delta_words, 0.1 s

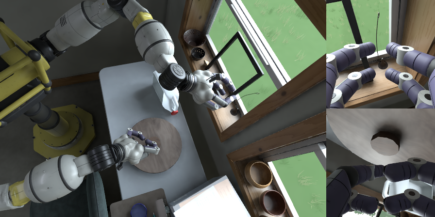R 13 1025 242, 56 75 37, -76 28 58, 0, tips 0 0 234, 29 18 173, -29 18 173, -29 -18 173. L 391 792 437, 88 47 5, 1 9 -100, 19, tips 30 22 234, 29 -23 235, -29 -23 235, -29 22 235. Camera 1177, 8 91 40, 100 -9 0

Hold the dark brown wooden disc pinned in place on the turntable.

R right 0 tipaway 0t500500500i500500500m500500500r500500500 L right 15 up 7 away 6 tipaway 1 cw 1 tipright 4 open 1t500500500i500500500m500500500r500500500
